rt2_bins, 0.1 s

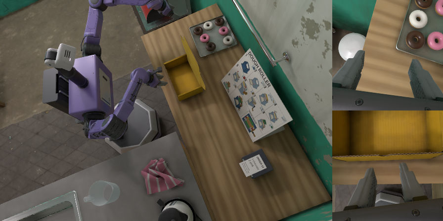R 461 6 129, 47 17 -87, 35 -94 0, 40. L 604 431 174, 52 16 -84, 30 -95 0, 74. Base. Camera 632 -631 1410, -13 33 -94, 97 -13 -18

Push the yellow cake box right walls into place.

0 128 128 128 128 128 128 147 128 128 128 128 128 128 54 142 128 124
